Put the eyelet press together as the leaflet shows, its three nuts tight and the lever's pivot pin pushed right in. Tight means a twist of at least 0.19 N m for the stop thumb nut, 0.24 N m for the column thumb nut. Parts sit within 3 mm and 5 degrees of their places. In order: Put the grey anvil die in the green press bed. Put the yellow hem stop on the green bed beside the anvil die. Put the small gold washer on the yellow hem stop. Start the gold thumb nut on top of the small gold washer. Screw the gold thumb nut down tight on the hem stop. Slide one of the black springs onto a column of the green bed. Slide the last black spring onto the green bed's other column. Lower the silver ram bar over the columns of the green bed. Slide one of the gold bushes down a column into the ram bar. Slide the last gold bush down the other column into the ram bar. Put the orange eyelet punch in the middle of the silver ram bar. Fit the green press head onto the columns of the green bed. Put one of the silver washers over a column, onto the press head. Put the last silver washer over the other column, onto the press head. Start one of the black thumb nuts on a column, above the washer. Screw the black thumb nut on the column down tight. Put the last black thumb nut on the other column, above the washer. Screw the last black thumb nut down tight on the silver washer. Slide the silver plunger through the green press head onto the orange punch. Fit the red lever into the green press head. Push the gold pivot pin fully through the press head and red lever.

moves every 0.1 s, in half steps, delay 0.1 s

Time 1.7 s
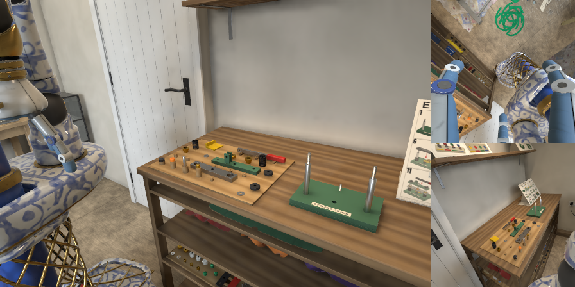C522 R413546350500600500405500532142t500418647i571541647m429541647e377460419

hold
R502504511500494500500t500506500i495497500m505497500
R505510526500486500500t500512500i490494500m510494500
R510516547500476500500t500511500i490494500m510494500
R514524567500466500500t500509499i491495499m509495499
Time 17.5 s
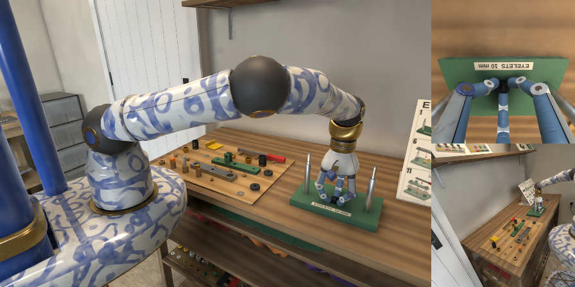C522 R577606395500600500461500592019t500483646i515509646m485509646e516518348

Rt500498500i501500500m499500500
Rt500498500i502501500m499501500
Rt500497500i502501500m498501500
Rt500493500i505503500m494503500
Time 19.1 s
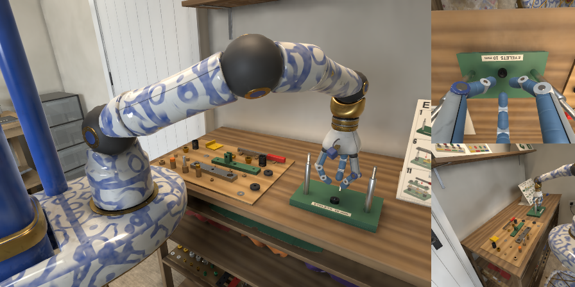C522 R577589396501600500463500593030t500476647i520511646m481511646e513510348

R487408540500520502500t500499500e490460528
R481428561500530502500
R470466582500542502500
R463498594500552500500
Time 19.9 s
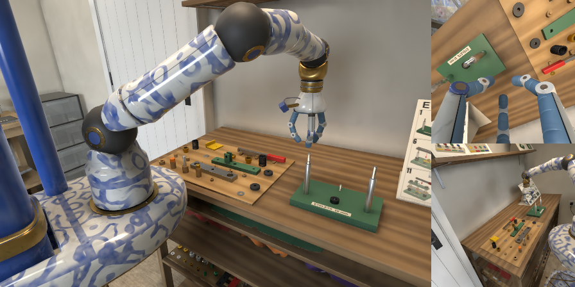C522 R563575431500600500527500596036t500474647i522513647m478513647e511496370

R451520596502556502500e501498562
R447520593500556502500e501500564
R445520592500556500500e496498565
R441520592502556500500e490496563
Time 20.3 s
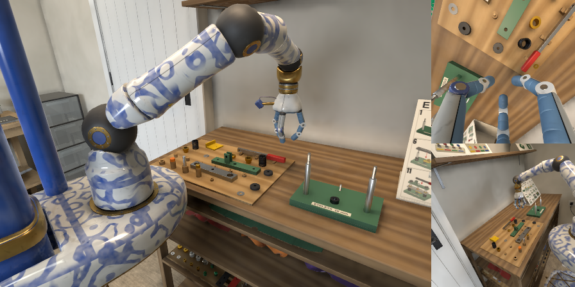C522 R551580452500600499565501576036t500474647i522513647m478513647e511496384

R438520589502556500500e486498565
R437518585500556500500e484500566
R435518584500556500500e482500566
R431520581502556500500e480500565
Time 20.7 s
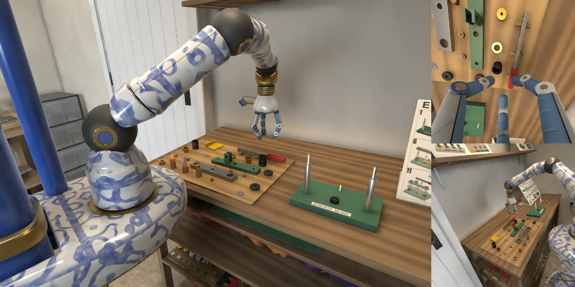C522 R539584468500600499588500547036t500474647i522513647m478513647e509496396

R428520578502556500500e476502564
R424518576500556500500e471504565
R422518575500556500500e468506565
R423520573502554500500e466508564
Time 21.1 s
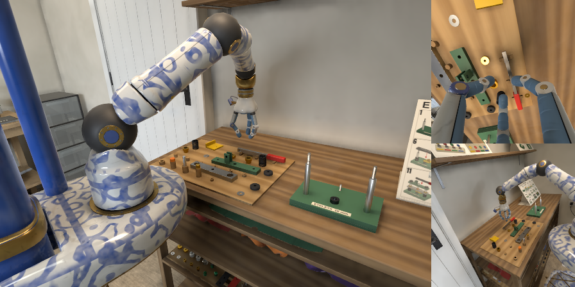C522 R520589488500600499600500501036t500474647i522513647m478513647e501497414

R419520570502554500500e462508563
R418520568500556500500e460510563
R416522566500554500500e458514561
R417524562500552500500e455518558
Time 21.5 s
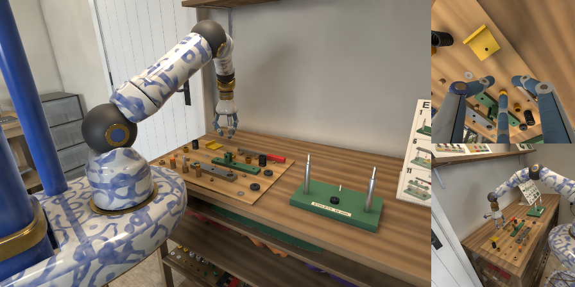C522 R505593501500600499594500465036t500474647i522513647m478513647e495499425

R421528554502548500500e456518552
R431530546502542498500e462520545
R448524534500532498500
R464518523500520500500
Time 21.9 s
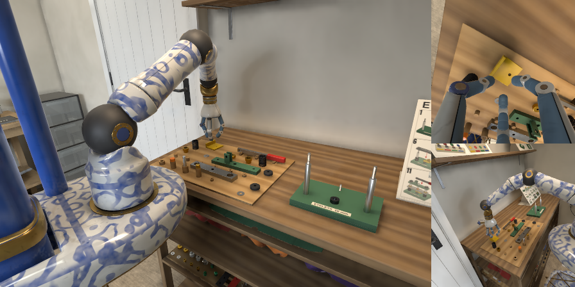C522 R487599513501600499575499434036t500474647i522513647m478513647e484505439

R483510511502510500500
hold
hold
hold
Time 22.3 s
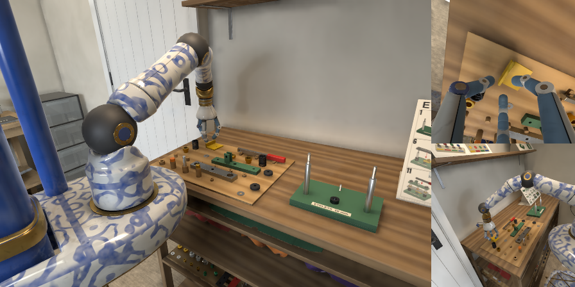C522 R485601515500600500572500430036t500474647i522513647m478513647e482505440

R504512501t500504500i497498500m503498500
R506524501500500502500t500505498i494497498m505497498
R504528501t500515494i482490491m518490491
R502526500t500503499i496498499m503498499
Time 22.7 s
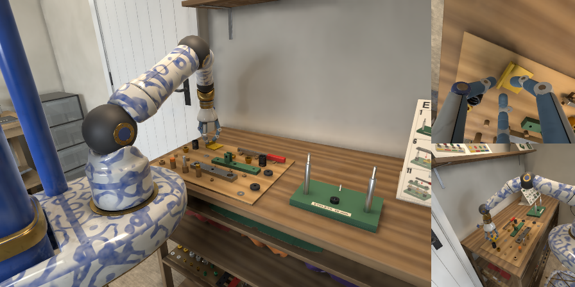C522 R486605515499600500572500430020t500482645i515509644m485509644e483508441

R502514500t500508497i490494495m510494495
Rt500493503i508505504m492504504
R500500498m493504504
Rt500493503i509505504
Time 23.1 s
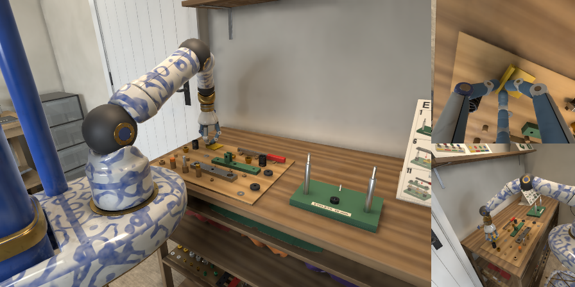C522 R486607515499600500572500430016t500482645i513508644m487508644e483509442

R500500500t500500501i501500502m499500502
Rt500504501i497498501m503498501
Rt500505500m504498500
Rt500505500i495497500m505497500
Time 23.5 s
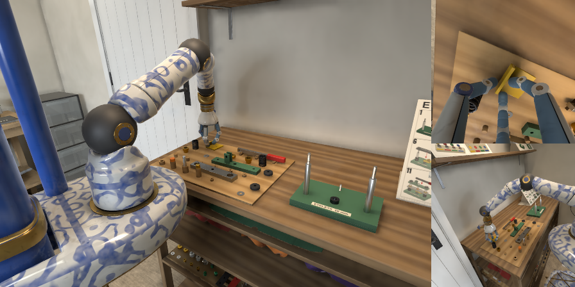C522 R486607515500600500572500430021t500481647i516509647m484509647e483509442

Rt500506500i495497500m505497500
Rt500505500i495497500m505497500
Rt500501500i495497500m505497500
Ri495497499m506497499
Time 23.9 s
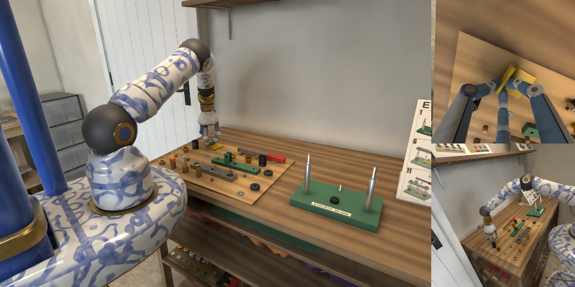C522 R486607515500600500572500430010t500486647i510506647m489506648e483509442

Ri499499499m506496499
Rt500503499i498498499m502498499
Rt500507497i495496497m504497497
Rt500510495i490494494m508494494
Rt500511494i489493493m510493493
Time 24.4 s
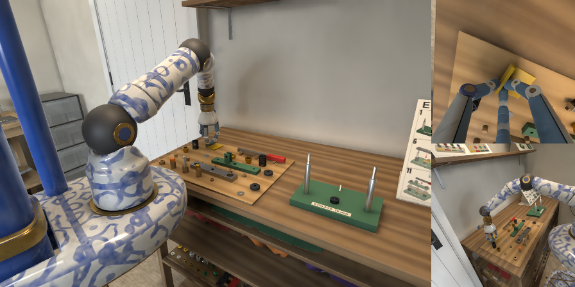C522 R486607515500600500572500430005t500486647i508505647m493505647e483509442

Rt500510495i491493494m509493494
R500496500i492493495
R502480498t500509496m508493494
R509464496500498500500
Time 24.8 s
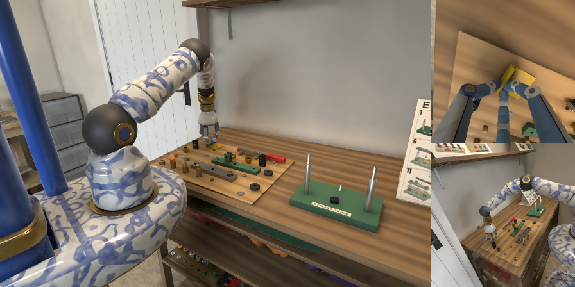C522 R486606515500600500572500430003t500487646i507505646m494505646e483508441

R529454488500490500500
R554450479500484500500
R574460469500478500500
R586472461500472500500e543494460
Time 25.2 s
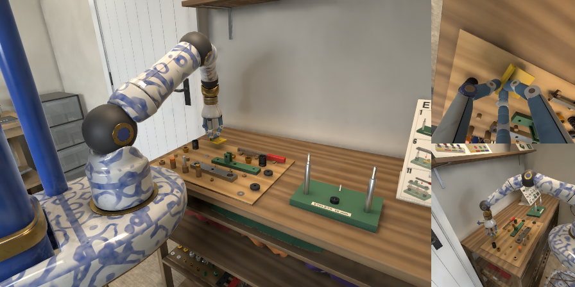C522 R493598512500600500576500435003t500487647i506505646m494504646e485504437

R592484454500468500500e548500459
R593488450500468500500i493492495m507492495e544502458
R591492448500468498500e541504460
R590494446500468498500e539504459
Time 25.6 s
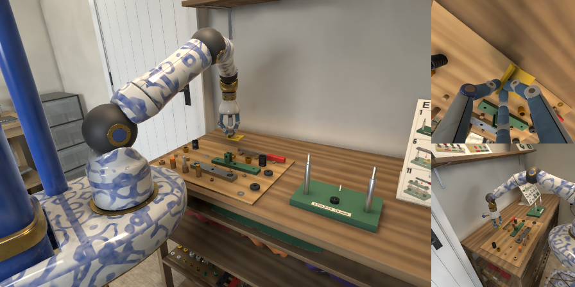C522 R515593502499600500590501457003t500487647i507504646m494504646e497504426

R588496443500468500500e538506459
R586496441498468500500e534508458
R581496436498468498500e532506456
R580494433500468498500
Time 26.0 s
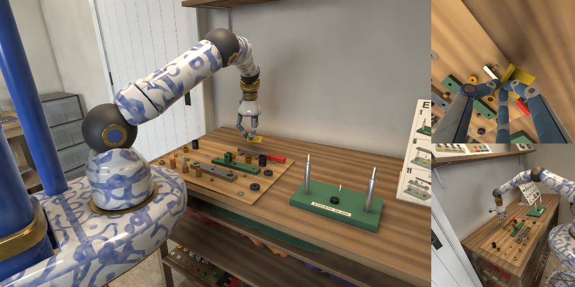C522 R532593491499600500597501478003t500487647i507504646m494504646e503505419

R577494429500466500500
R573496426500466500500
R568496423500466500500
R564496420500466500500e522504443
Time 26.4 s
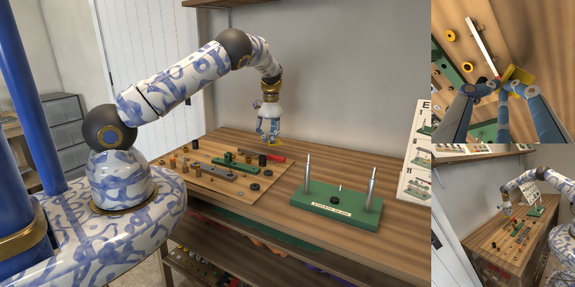C522 R551592473500600500600500506003t500487647i507504646m494504646e511505405

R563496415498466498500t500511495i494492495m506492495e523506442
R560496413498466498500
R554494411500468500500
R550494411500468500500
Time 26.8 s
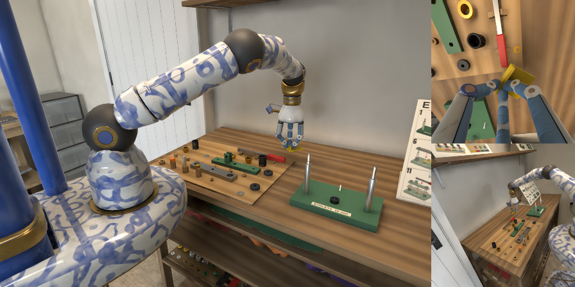C522 R564591454500600500595500532003t500487647i507504646m494504646e515506392

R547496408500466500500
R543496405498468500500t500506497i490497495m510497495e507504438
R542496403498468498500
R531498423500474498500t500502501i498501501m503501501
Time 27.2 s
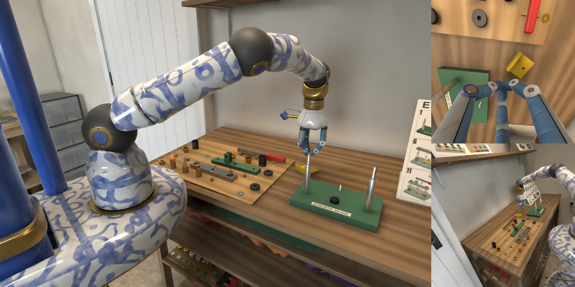C522 R575590434500600500584500554000t500491645i506502645m494502645e517506378

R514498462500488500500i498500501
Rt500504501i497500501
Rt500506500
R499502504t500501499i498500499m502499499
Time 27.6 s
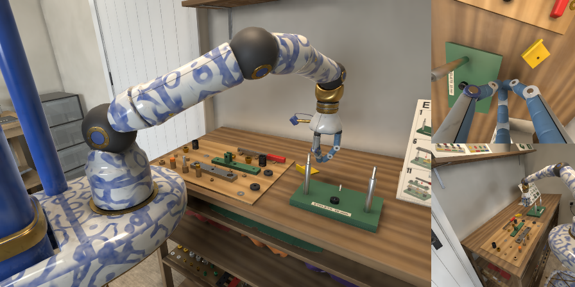C522 R578590426500600500579500562000t500491647i507503647m494503648e517506375

R497510514500506500500t500496499i503502499m498501499
R493520531500512500500t500490499i509505499m491505499
R490532547500516500500t500488499i512507499m488507499
R486540556500520500500
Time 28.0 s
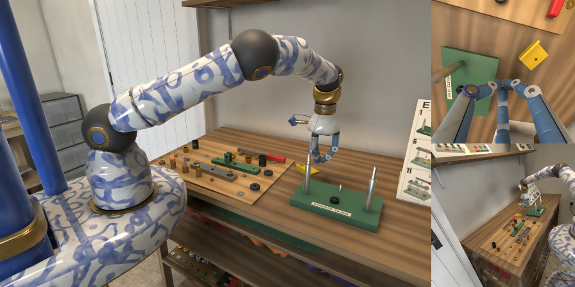C522 R577593431500600500582500557011t500485647i511507647m489506647e518509380

R485542560500522500500t500495500
R488540557500520500500
R490530545500514500500
R492520529500510500500
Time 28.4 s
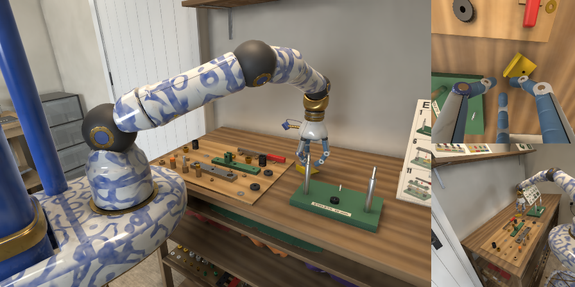C522 R574602443499600500590501544028t500478647i519511646m481511647e519514390

R495508513
hold
hold
R500510500
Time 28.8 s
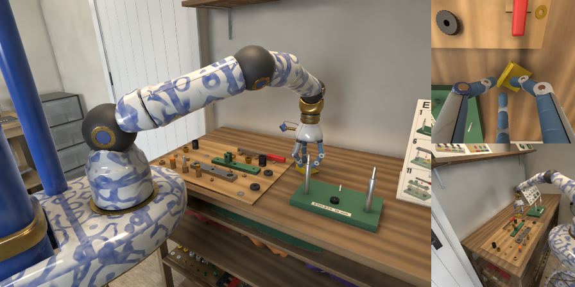C522 R573604446500600500591501541028t500478647i519511646m481511647e519515391

R500522500502502498500
R500526500
R500522500
hold
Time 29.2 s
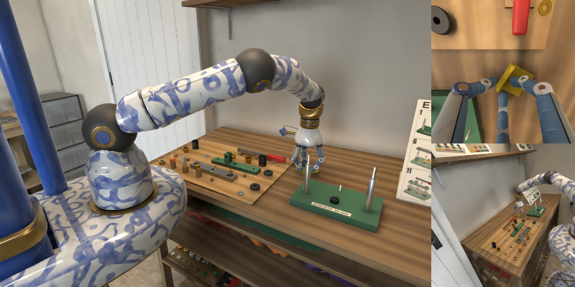C522 R573608446500600501592500540028t500478647i519511646m481511647e519516391

R500504500
Re503506497
hold
hold
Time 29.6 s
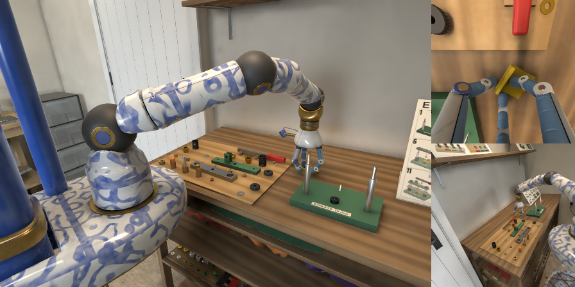C522 R573609446500600501592500540028t500478647i519511646m481511647e520518391

Rt500503500i498499500m503499500
Rt500506500i496498500m504498500
Ri496498500m504497500
Rt500506500i496498500m504497500
Rt500506500i496497500m505497500
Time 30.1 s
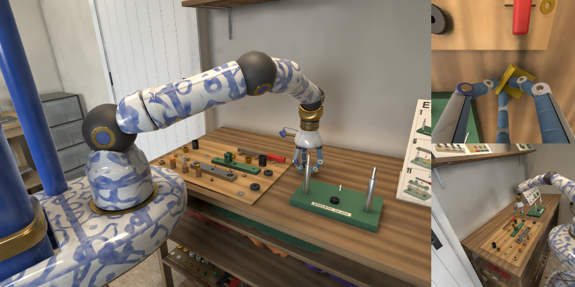C522 R573609446500600501592500540019t500484647i516509646m485509647e520518391

Rt500506500i496497500m505498500
Ri496497500m505497500
Rt500500499i498499500m505497499
Ri500500499m506496499
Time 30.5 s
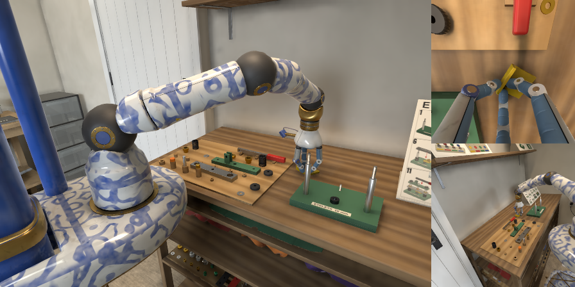C522 R573609446500600501592500540010t500488648i512507647m489507648e520518391

Rm506496499
Rt500506498i495497498m503497498
Rt500510496i491495496m505495495
Rt500512494i489493494m508493493
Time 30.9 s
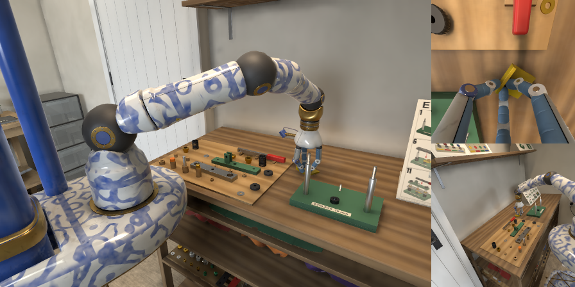C522 R573609446500600501592500540007t500487647i510507646m493506647e520518391

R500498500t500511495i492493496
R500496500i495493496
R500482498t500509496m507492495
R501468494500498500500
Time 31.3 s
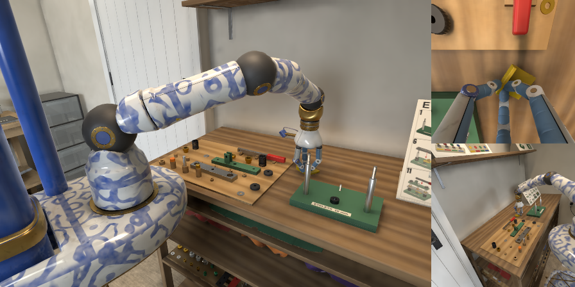C522 R573608446500600501592500540004t500489647i507506645m494506646e520517391

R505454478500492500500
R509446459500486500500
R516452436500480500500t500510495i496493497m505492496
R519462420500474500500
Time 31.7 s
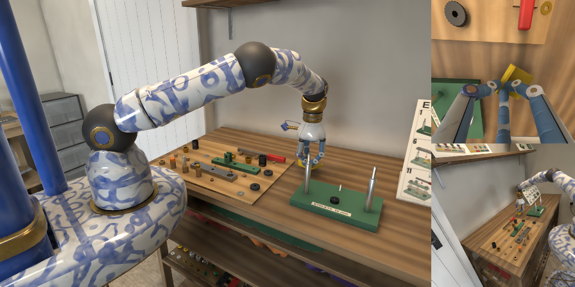C522 R575598440500600501588499547003t500488647i507505645m494505646e518510384

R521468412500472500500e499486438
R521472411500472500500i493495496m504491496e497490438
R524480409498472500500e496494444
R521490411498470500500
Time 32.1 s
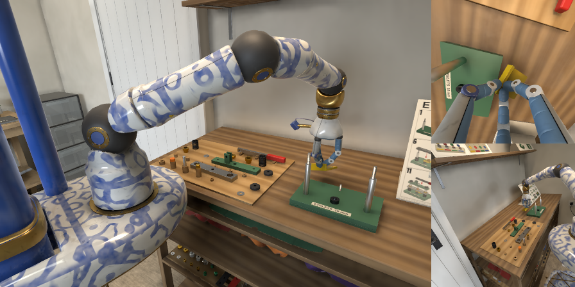C522 R580592420501600501576499565003t500488647i506505645m493505646e517507370

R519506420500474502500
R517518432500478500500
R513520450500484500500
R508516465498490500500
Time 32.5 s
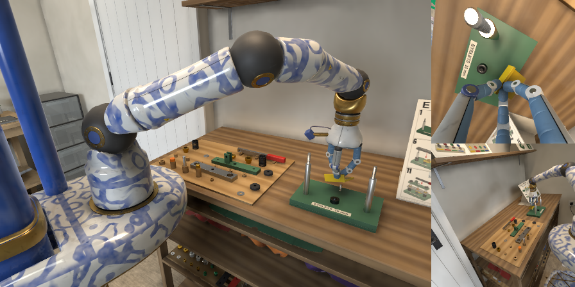C522 R583593405500600501564499577003t500488647i506505645m493504646e517509363

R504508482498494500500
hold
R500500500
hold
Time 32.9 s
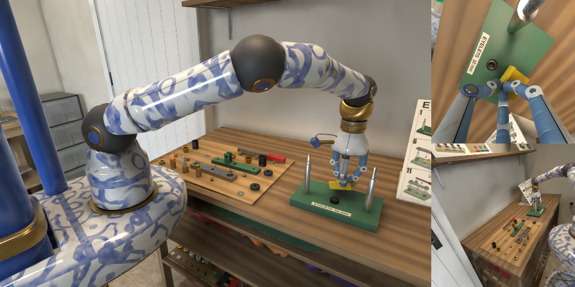C522 R584595400500600500560500580003t500488647i505505644m493504646e517510361

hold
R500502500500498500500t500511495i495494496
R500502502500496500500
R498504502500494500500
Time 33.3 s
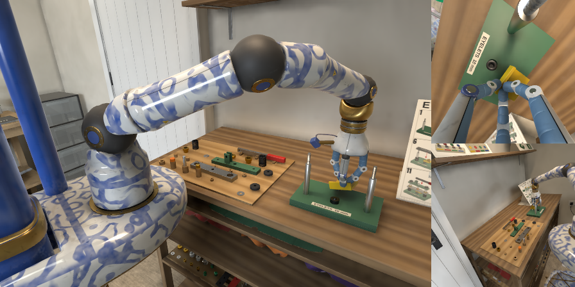C522 R584596400500600500559500581003t500488647i505505644m493504646e517510361

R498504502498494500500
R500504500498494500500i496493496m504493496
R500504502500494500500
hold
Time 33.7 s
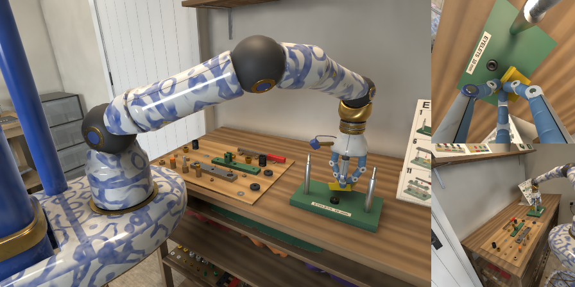C522 R584596401500600500555500583003t500487648i505505644m493504646e517510361

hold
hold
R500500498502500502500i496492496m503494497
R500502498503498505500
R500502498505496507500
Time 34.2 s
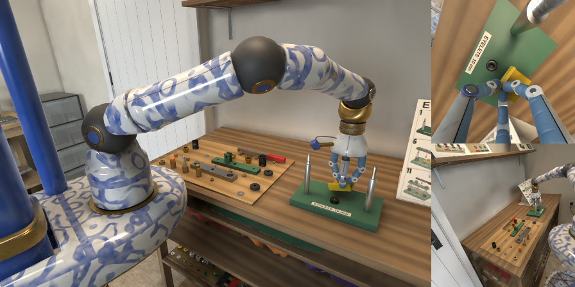C522 R584597401499600501554500584003t500487648i506505644m493504646e518512360

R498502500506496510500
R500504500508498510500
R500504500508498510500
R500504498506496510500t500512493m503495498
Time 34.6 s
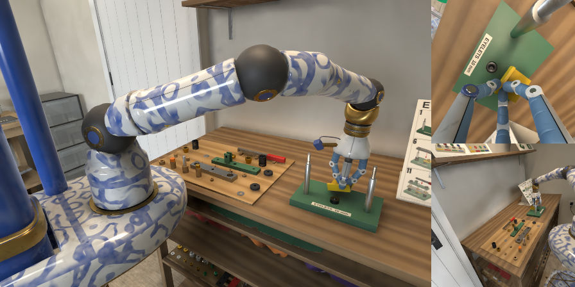C522 R584598401492599506552499585003t500487648i506505644m493504646e519516360

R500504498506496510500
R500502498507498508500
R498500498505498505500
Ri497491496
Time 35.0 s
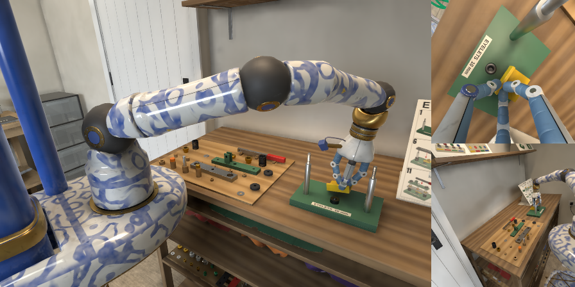C522 R584598401486598511550498587003t500488647i505505644m493504646e520520361

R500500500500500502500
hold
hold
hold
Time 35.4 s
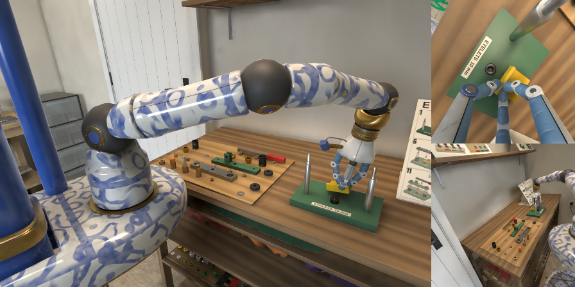C522 R584598401484598511550498587003t500488647i505505644m493504646e521520362

R500502500
R500506500
R498508500
R498508500
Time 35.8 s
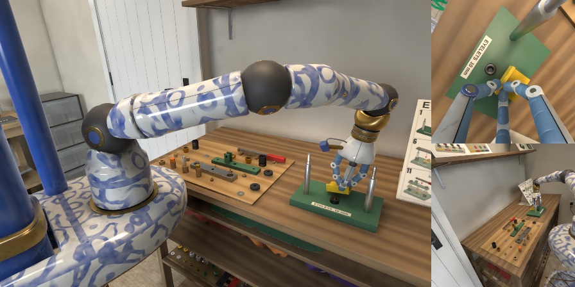C522 R584599401484598511550498587003t500488647i506505644m493504646e521521362

R500508498
R500508498
R500508500498500498500
R500506500
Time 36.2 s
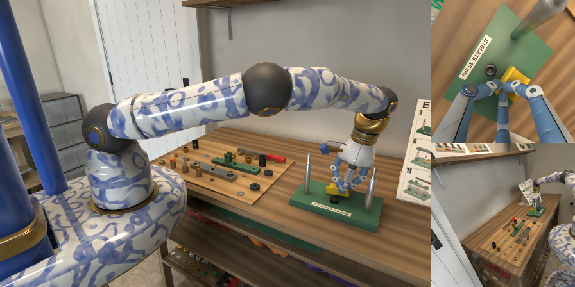C522 R584601401485598511550498587003t500488647i506505644m493504646e521521361

R500504498497500497500
R500506498497498495500e499500494
R500506498495498495500
R500506498
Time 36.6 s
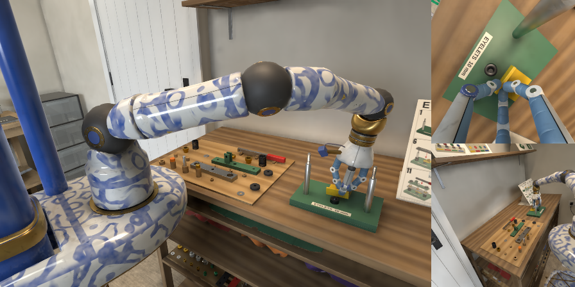C522 R584602400488599509549498587003t500488647i506505644m493504646e521521361

R500504498498500498500
R500502498498500498500
hold
hold
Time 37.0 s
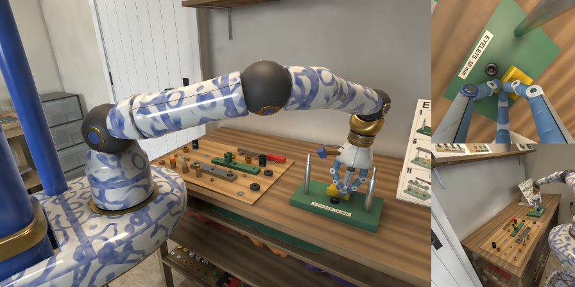C522 R584603400489599507549499587003t500488647i505505644m492504646e521521361

Rt500506497i498495498m502498499
Rt500501500i499500500m501500500
Rt500499500i501500500m499500500
Rt500498500i502501500m498500500
Rt500498499i503501500m498500499
Rt500497499i503501500m497501499
Rt500495500i509503502m492504500
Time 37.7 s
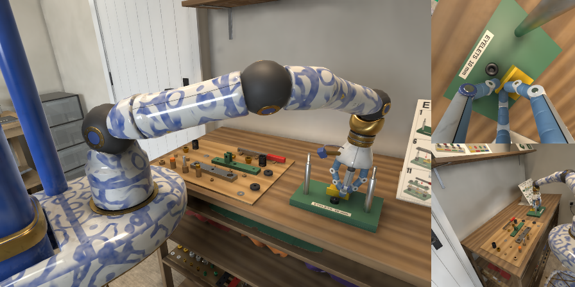C522 R584603400489599507549499587008t500485647i507507643m491506646e520521361

Ri511504503m491504500
Rt500498500i512504503m495503500
Ri506502502
Ri500500501m500500501
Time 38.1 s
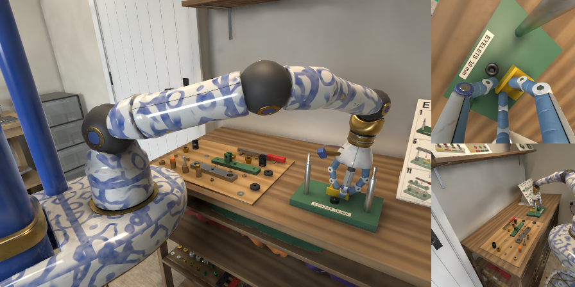C522 R584603400489599507549499587024t500481646i519511647m483510646e520521361

Ri497499500
hold
hold
R500494500
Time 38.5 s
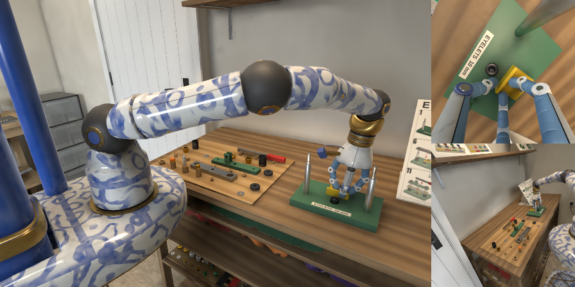C522 R584603400489599507549499587023t500481646i517510647m483510647e521521361

R500484500
R500478500
R498476500
R500482500
